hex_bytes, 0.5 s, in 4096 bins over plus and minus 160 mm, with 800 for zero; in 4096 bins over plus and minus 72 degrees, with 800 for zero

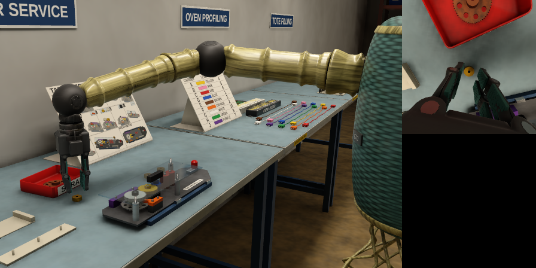R -338 433 1090, 2 100 0, 89 -1 46, 32. Base. Camera 488, 0 25 97, 100 -2 0

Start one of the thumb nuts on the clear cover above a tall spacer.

7FB7F883D7FB80A7E5B74800800800
